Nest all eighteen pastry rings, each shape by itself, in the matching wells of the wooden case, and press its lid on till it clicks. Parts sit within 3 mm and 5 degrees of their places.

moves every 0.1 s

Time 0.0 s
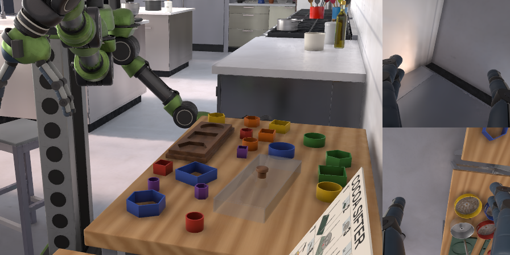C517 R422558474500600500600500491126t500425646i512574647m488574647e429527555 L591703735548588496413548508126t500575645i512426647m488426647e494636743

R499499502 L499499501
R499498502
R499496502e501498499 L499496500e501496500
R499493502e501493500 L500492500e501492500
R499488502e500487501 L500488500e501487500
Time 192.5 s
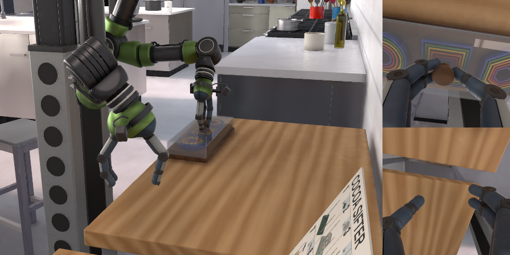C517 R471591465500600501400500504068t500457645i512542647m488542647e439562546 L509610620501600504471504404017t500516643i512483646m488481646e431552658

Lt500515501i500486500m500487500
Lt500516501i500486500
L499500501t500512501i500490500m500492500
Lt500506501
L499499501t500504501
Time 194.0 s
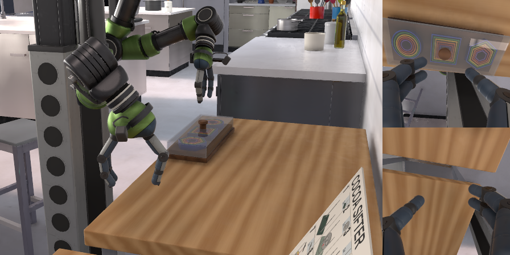C517 R471591465500600501400500504068t500457645i512542647m488542647e439562546 L509586620500600500471500404059t500539646i512463647m488463646e433553655

hold
hold
hold
hold
hold
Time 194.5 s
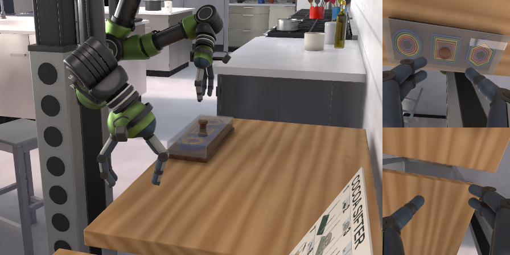C517 R471591465500600501400500504068t500457645i512542647m488542647e439562546 L509585620500600500471500404059t500539646i512463647m488463646e433553655

hold
hold
hold
hold
hold
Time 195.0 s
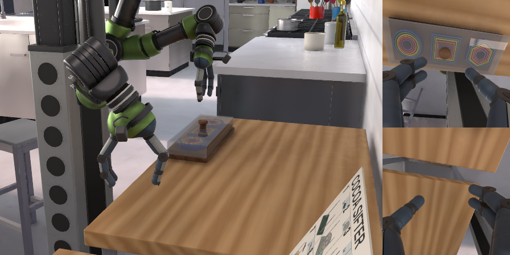C517 R471591465500600501400500504068t500457645i512542647m488542647e439562546 L509585620500600500471500404059t500539646i512463647m488463646e433553655

done
